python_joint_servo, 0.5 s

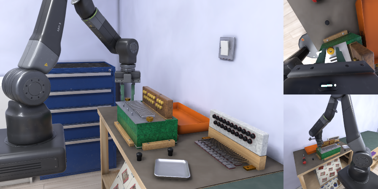R joints -30 31 100 0 49 -43, 453 155 114, 0 0 -100, 96 -30 0, 32. Torso joints 487. Base. Camera 161 -893 387, 32 92 -23, 95 -32 1
arm.servo_j([-0.529, 0.541, 1.746, 0.001, 0.856, -0.743])
arm.gripper.move(0.032)
torso.move(0.487)
base.move(0.000, 0.000, 0.000)

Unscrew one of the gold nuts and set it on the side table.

arm.servo_j([-0.528, 0.542, 1.745, 0.004, 0.857, 0.426])
